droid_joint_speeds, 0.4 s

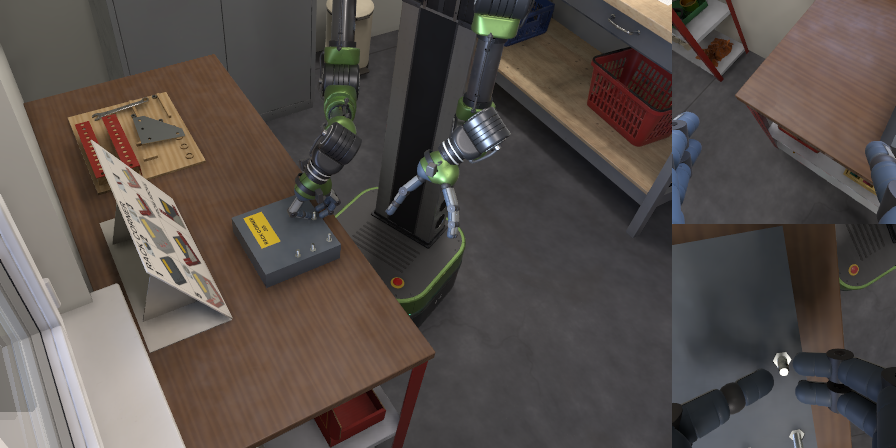R joints -37 26 83 -33 -94 -123, 549 70 68, -10 0 -100, -89 46 8, 14, tips 0 -16 130, 12 15 130, -12 15 131. L joints 28 3 134 49 -108 80, 511 338 214, 62 16 -77, 12 -99 -11, 126, tips 0 75 145, 12 -74 147, -12 -74 147. Torso joints 619. Base. Camera 1387 736 1229, -54 -39 -74, -62 78 4

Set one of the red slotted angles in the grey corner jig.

[0.00, 0.06, 0.16, -0.01, -0.19, -0.12, 0.89, 0.000, 0.000, 0.000, 0.000, 0.000, 0.000, 0.000, 0.000, 0.000, 0.00, 0.00, 0.00, 0.00, 0.00, 0.00, 0.00, 0.000, 0.000, 0.000, 0.000, 0.000, 0.000, 0.000, 0.000, 0.000, 0.000, 0.000, 0.000, 0.000]
